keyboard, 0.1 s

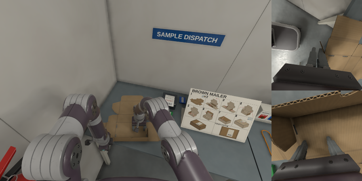R 22 858 492, 0 100 0, -100 0 0, 66. L -178 828 355, 1 99 17, 1 -17 99, 11. Base. Camera 873, 0 69 72, 100 0 0

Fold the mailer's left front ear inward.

L> a5 f3 w9 z40
